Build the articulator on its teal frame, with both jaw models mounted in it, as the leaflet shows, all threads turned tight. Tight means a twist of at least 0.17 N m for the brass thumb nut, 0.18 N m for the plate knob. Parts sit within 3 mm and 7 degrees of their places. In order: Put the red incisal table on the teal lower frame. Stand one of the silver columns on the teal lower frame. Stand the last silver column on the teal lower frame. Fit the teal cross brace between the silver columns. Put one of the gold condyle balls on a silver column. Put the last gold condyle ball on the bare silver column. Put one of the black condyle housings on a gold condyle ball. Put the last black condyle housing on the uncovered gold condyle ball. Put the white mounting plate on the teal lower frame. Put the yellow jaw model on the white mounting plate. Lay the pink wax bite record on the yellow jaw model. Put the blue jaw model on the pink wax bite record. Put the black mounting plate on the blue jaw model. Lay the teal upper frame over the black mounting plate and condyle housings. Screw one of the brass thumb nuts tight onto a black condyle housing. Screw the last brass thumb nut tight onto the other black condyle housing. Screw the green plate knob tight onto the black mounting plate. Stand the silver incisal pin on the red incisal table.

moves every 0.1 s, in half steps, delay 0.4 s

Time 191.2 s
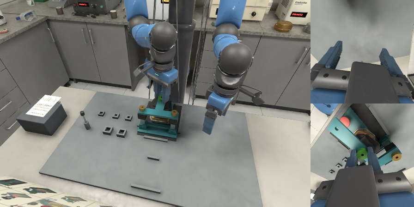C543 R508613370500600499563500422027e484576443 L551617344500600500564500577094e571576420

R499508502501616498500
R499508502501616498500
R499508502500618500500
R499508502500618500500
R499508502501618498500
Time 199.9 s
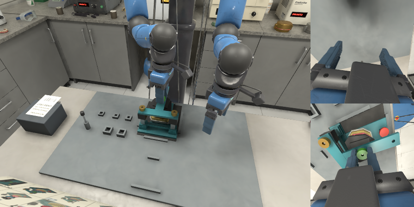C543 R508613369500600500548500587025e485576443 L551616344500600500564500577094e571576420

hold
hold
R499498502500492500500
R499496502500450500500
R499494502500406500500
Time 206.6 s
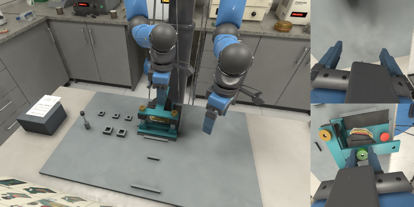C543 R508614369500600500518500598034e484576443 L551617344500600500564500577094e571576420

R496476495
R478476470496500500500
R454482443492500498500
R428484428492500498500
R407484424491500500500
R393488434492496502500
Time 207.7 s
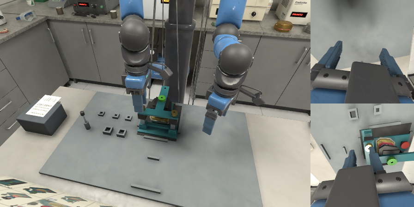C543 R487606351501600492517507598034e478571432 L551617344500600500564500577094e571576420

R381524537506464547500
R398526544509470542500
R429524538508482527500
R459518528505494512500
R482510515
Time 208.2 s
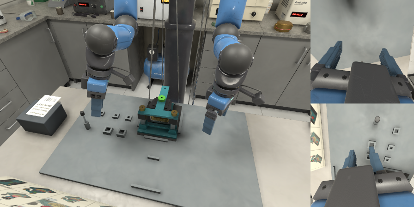C543 R451608349473595486486510598034e471572434 L551617344500600500564500577094e571576420

hold
hold
hold
hold
R500512500502500501500
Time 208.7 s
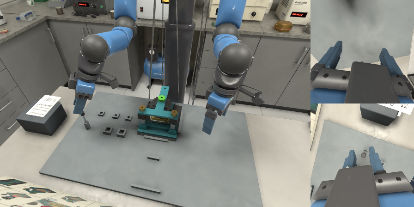C543 R434613357456589486471501596034e470576443 L551617344500600500564500577094e571576420

R500524500
R501528498
R503526499499500502473
R502518501
R499508502
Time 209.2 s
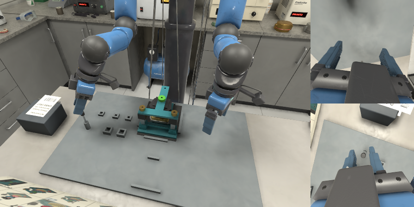C543 R434614357456589487471500596034e470576443 L551617344500600500564500577094e571576420

R499502502
hold
hold
hold
hold
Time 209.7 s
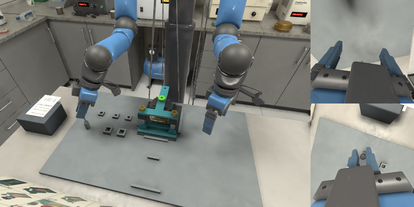C543 R434620357455588487471500596014e470577444 L551617344500600500564500577094e571576420

R500492500
R500484500
R500476500
R500472500
R500472500
R500474500
R500476500500498500500
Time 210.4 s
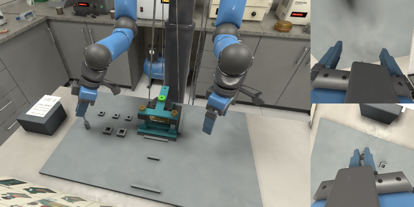C543 R434618357455588487471500596013e470576444 L551617344500600500564500577094e571576420

R502478501501496498500
R508484502504490497500
R517488507505484496500
R525490512505480496500
R535488515505478496500
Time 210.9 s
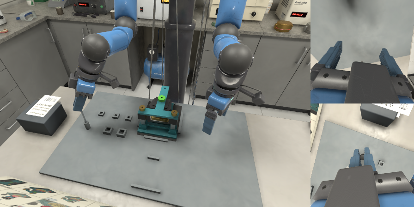C543 R434611357455588486470500596013e470576443 L551617344500600500564500577094e571576420

R558482523507468492500
R578478532508458490500
R595474539508448490500
R605470542508442490500
R608468544505438491500
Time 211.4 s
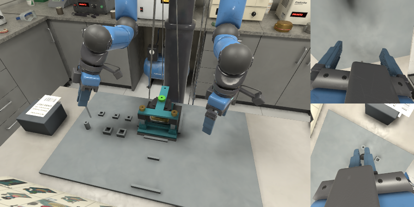C543 R439608359461590483456498590013e471577446 L551617344500600500564500577094e571576420

R608470544502434492500
R611474543499432493500
R612476541497432494500
R613480539491434495500
R615484540488434498500
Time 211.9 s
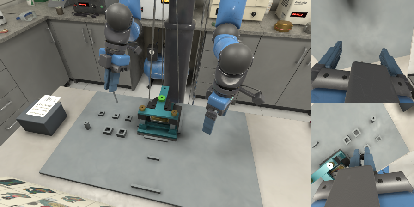C543 R466600369479594473418498557013e475580457 L551617344500600500564500577094e571576420

R611490539485436498500
R601494533485442498500
R571498521487454499500
R538500510489468499500
R514500503496484500500
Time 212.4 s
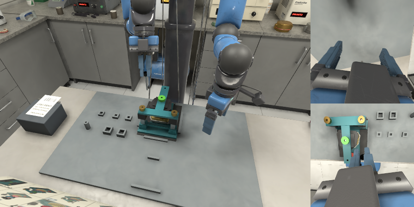C543 R496594381503593462400502497013e476582468 L551617344500600500564500577094e571576420

hold
hold
hold
R502502501
R502506501498500499500
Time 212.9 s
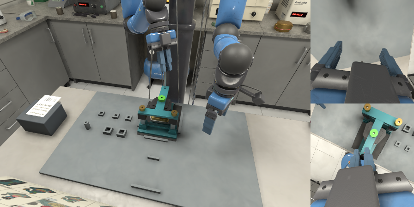C543 R512593386518588457408500461013e475582475 L551617344500600500564500577094e571576420

R500508500
R500506500
R500508500
R500510500
hold
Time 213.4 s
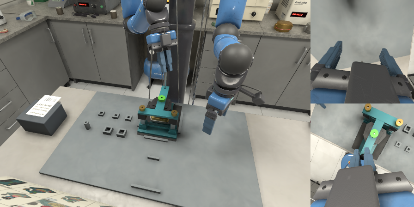C543 R513594386519588456408500460013e474582475 L551617344500600500564500577094e571576420

hold
hold
R500504500
R500512500
R500522500
R500528500
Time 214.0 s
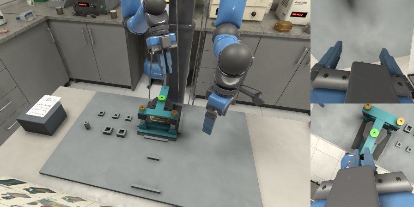C543 R513596386519588456408500460013e474582476 L551617344500600500564500577094e571576420

R500530500
R500532500
R500532500
R500534500
R500532500
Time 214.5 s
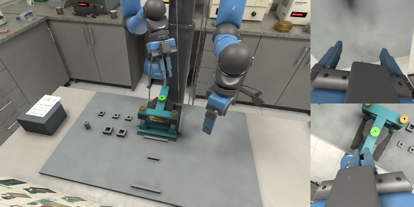C543 R513601386519588456408500460013e473582478 L551617344500600500564500577094e571576420

R500530500
R500520500
R500508500
hold
R500500500
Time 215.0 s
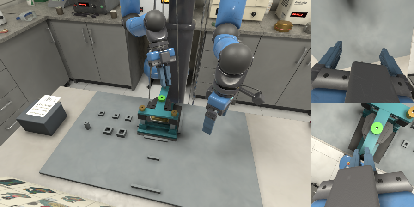C543 R513611386519588456408500460013e472582482 L551617344500600500564500577094e571576420

hold
hold
R500500500499500502513
hold
hold
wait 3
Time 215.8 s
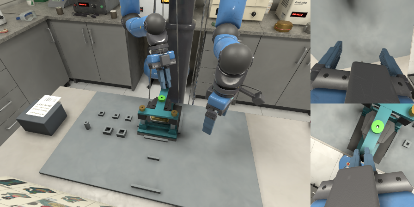C543 R513613386518588456408499460013e471582482 L551617344500600500564500577094e571576420

R500490500
R499474502
R475470504500500500540
R432480508500500500540
R396496511500500500540
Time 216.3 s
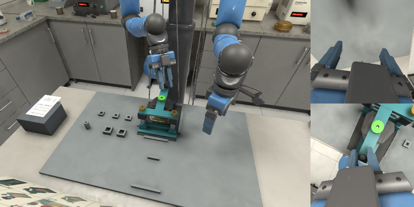C543 R512612386518588456408499460026e471582482 L551617344500600500564500577094e571576420

R380510511500500500540
R376516509
R381518505
R402516500
R432510499
